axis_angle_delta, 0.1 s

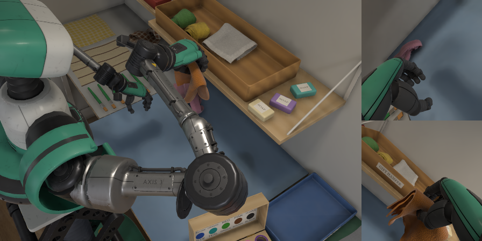R 414 -61 480, 39 6 -92, 90 20 40, 6, tips 12 40 122, 20 60 125, 4 63 125, -12 58 122, -28 59 110. L 377 208 106, -1 -1 -100, -97 24 1, 40, tips 15 -19 124, 21 -75 125, 4 -75 125, -12 -75 121, -28 -78 109. Base. Camera -26 -653 1092, 38 55 -75, 83 -56 1

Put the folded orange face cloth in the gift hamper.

right position: 1.4 -0.8 3.2; rotation: 0.15 -0.48 -0.86 6.4; gripper: 0.0; thumb: 0.5 1.6 -0.7; index: 0.0 -1.2 -0.4; middle: 0.0 -0.5 -0.2; ring: 0.0 -0.1 0.0; little: 0.0 0.1 0.0
left position: 0.0 0.0 0.0; thumb: -0.1 0.1 0.0; index: 0.0 0.0 0.0; middle: 0.0 -0.1 0.0; ring: 0.0 0.0 0.0; little: 0.0 -0.1 0.0
base: 0.0 0.0 0.0
